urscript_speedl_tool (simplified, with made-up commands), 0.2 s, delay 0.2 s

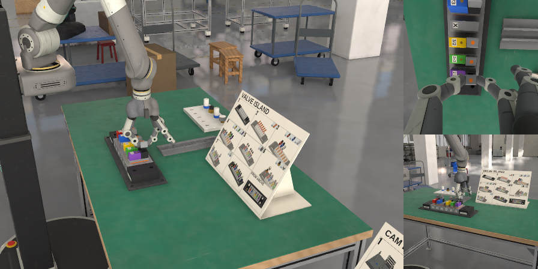R -210 691 1419, -4 100 6, 93 1 37, 19, tips 0 -22 175, 30 95 175, 0 20 178, -30 103 173. Base. Camera 809, 0 42 91, 100 0 0

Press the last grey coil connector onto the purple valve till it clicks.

speedl(in_tool([-0.006, 0.001, 0.007, -0.02, 0.41, 0.02]), a=5)
rq_move(249)
set_thumb([0.000, 0.000, 0.000])
set_index([0.000, 0.000, 0.000])
set_middle([0.000, 0.000, 0.000])
set_ring([0.000, 0.000, 0.000])
set_base([0.000, 0.000, 0.00])
